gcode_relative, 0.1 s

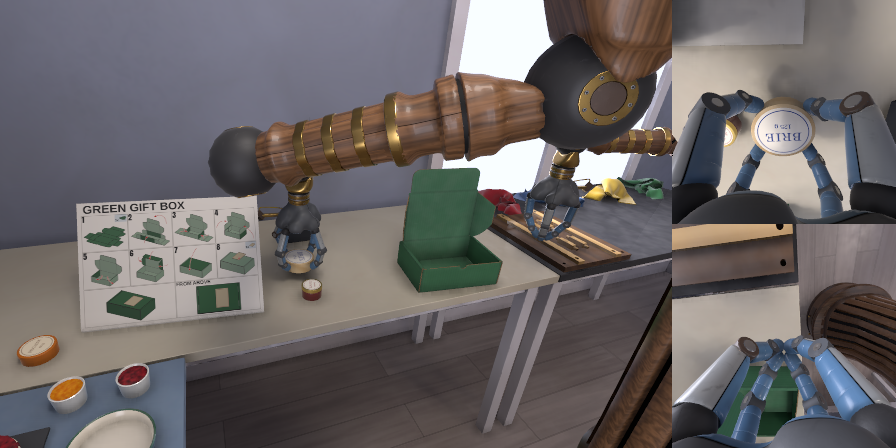R 481 -284 141, 0 0 -100, -62 78 0, 6, tips 0 -13 179, 13 0 179, 0 13 179, -13 0 179. L 685 419 57, 0 1 -100, 80 60 1, 83, tips 0 50 178, 52 0 178, 0 -53 179, -51 0 179. Base. Camera -239 662 632, 84 -32 -44, -34 -94 4

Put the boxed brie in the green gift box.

T1 G91 G1 X0.0 Y0.0 Z0.0 A0.0 B0.0 C0.0 S3.8
T2 G91 G1 X-9.4 Y-14.8 Z8.8 A0.0 B0.0 C0.0 S68.7
